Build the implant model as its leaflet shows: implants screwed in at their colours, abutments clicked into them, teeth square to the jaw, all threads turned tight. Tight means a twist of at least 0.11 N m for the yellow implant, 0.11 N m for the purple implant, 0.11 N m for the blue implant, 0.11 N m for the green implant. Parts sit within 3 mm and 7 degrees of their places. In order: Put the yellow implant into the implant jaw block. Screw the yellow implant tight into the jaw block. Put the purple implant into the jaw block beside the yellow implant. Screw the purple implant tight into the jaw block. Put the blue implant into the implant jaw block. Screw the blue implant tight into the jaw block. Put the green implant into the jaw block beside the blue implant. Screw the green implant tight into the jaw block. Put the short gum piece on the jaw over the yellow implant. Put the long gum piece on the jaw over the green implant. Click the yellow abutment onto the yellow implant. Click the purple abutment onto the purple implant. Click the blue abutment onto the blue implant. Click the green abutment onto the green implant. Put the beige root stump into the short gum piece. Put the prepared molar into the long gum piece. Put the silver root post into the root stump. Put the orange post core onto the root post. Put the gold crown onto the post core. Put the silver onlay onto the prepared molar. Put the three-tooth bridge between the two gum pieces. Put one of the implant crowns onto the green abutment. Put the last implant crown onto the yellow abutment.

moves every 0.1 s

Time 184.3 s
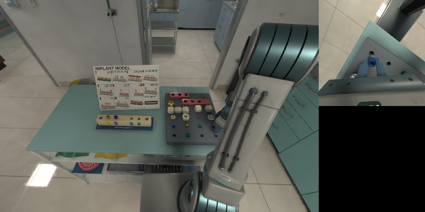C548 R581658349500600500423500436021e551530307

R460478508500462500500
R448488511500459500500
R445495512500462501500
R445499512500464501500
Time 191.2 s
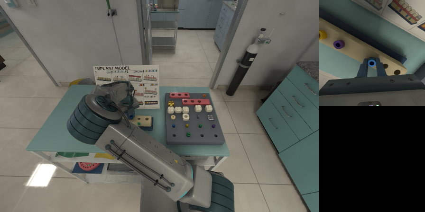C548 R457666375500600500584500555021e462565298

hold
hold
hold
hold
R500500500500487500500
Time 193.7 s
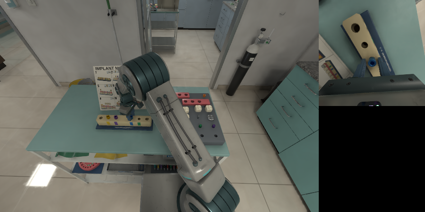C548 R457666376500600500462500407033e493550320

R500500500500440500500
R500499500500440501500
R501500500500440501500
R501500500500440501500
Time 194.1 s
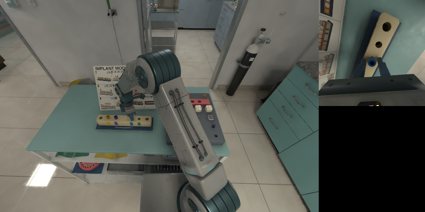C548 R457666376500600500552500415033e500550325

R500500500500440501500
R500500500500440501500
R500500500500440501500e515504511
R500500500500440500500
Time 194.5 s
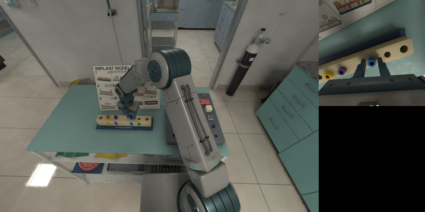C548 R457666376500600500598500481033e507551330

R500500500500441500500
R500499500500450501500
R501500500500462501500
R500500500500479500500
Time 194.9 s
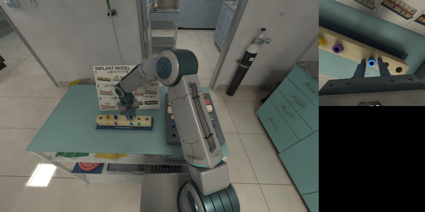C548 R457666376500600500587500549033e512553334

R500500500500492500500
hold
R501500500500500500467
hold
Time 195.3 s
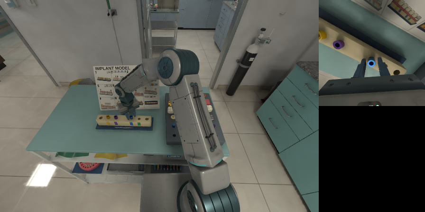C548 R457666376500600500584500555021e513553335

hold
hold
R501500500500503500500
R501500500500513500500
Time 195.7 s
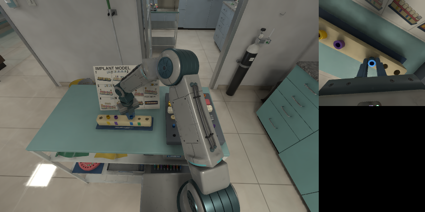C548 R457666376500600500584500555021e513553335

R501500500500526500500
R501500500500542500500
R501500500500553499500
R500501500500559499500
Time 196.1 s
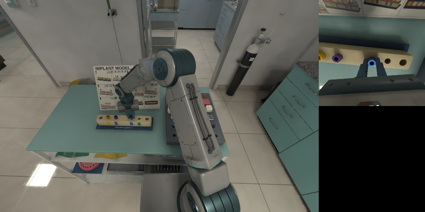C548 R457666376500600500600500506021e509552332

R500501500500561499500e480495486
R500501500500561499500
R500501500500560499500
R500501500500560499500
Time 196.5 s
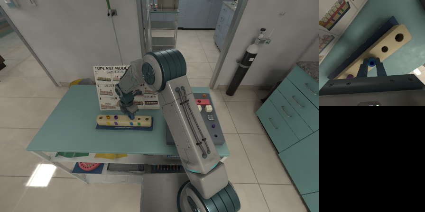C548 R457666376500600500578501438021e502550327

R500501500500560499500
R500501500499560499500
R500501500499560499500e480502486
R500501500499561499500
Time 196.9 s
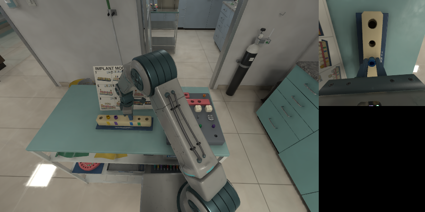C548 R457666376499600500497500400021e495550322

R500501500500561499500
R500501501500560499500
R500501501499560499500
R500501501500560499500
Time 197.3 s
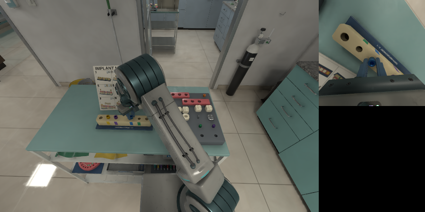C548 R457666376500600500424500435021e488550317

R500501501500561499500
R500501501500560499500
R500501501500560499500e479507487
R500501501500560499500
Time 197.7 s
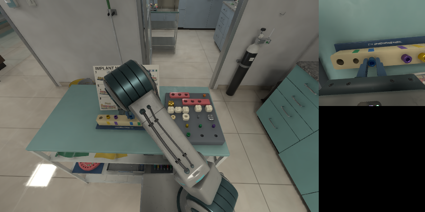C548 R457666375500600499401500513021e481552312

R500501501500561499500
R500501501500561499500
R501501501500560499500
R501501501500560499500
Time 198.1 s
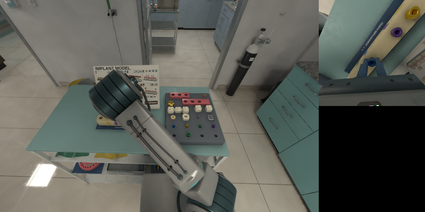C548 R457667376499600500443500582021e475556307

R501501501500560498500e480514486
R501501501500560498500
R501501501500560498500
R501501500500561499500
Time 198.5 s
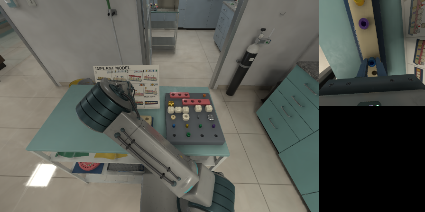C548 R457666375500600500522500598021e468560302

R501501500500559499500
R501501500500550499500e485514491
R501501500500538499500
R501501500500521500500
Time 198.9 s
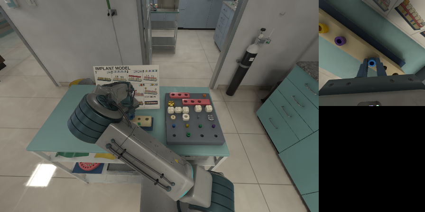C548 R457667375500600500580500560021e462565299

R501501500500508500512
hold
hold
R500500500
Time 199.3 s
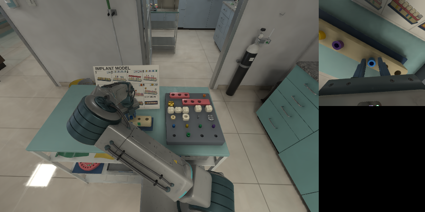C548 R457667375500600500584500555033e462566298

hold
hold
R500500500500487500500
R500500500500473500500
R500499500500457500500
